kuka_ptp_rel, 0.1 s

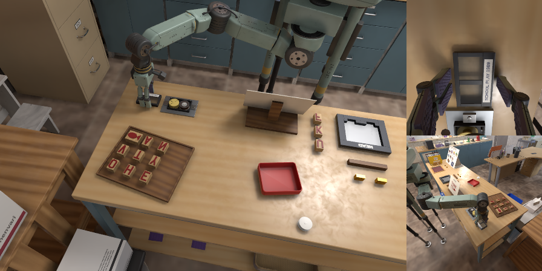R joints 82 103 -91 66 -78 94 -123, 645 -473 23, 0 0 -100, -95 -30 1, 71. Torso joints 596. Base. Camera 1273 101 873, -53 -27 -80, -48 88 2

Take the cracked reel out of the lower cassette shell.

PTP_REL {A1 1.23, A2 1.12, A3 1.03, A4 3.39, A5 1.01, A6 0.54, A7 2.40}
